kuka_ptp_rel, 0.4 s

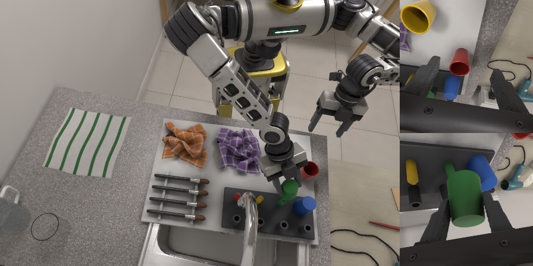R joints 132 22 -143 100 -72 25 -124, 548 -84 315, 48 30 -83, -21 95 23, 45. L joints 90 32 -72 116 83 -98 62, 405 67 343, 25 -10 -96, 35 94 0, 73. Torso joints 446. Base. Camera 702 -379 1011, -45 10 -89, 16 99 3

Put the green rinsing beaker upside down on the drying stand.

R: PTP_REL {A1 -3.96, A2 -3.45, A3 4.82, A4 -5.85, A5 -5.46, A6 11.05, A7 -1.32}
R: GRIP(42.5)
L: PTP_REL {A1 0.39, A2 -0.34, A3 0.02, A4 -0.52, A5 0.48, A6 -0.58, A7 0.09}
SET_torso({t1 -1.6})
